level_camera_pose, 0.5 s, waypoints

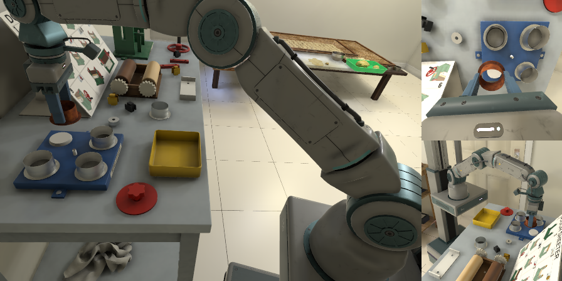R -303 337 499, 0 100 -1, 16 -1 -99, 52. Base. Camera 438, 7 61 79, 99 -11 0
R424584375500600499516499401052 B500500500

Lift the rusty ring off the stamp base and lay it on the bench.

R456586395499600499512499401042
